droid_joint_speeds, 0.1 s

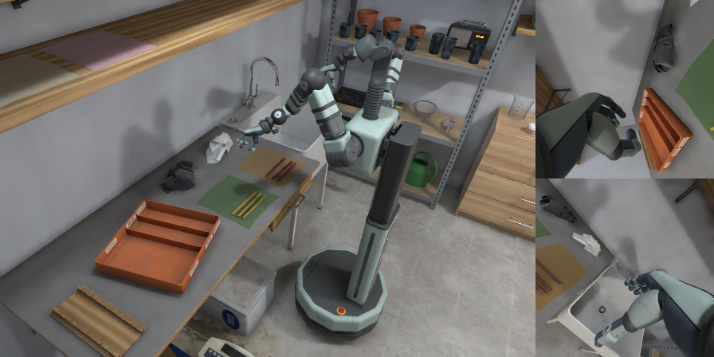R joints 170 52 68 129 84 -28 -16, 361 -222 1275, 1 1 -100, 100 0 1, 81, tips 13 -10 103, 18 89 104, 3 90 105, -11 90 102. L joints 152 -1 24 123 66 0 8, 467 299 1138, -8 64 -76, -94 -31 -16, 13, tips 14 -21 91, 14 -58 92, 5 -36 62, -8 -34 56. Torso joints 795. Base. Camera -305 1378 2039, 41 -67 -62, -84 -54 3

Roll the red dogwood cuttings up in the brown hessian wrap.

[-0.01, -0.01, 0.00, 0.00, -0.01, 0.01, 0.01, 0.00, 0.000, 0.000, 0.000, 0.000, 0.000, 0.000, 0.000, 0.000, 0.000, 0.000, 0.000, 0.000, -0.01, 0.00, -0.01, -0.01, -0.01, 0.01, 0.00, 0.63, -0.010, 0.100, 0.070, 0.010, -0.111, 0.062, 0.000, -0.050, 0.162, 0.000, 0.010, 0.140, 0.000, 0.000, 0.000, 0.00]
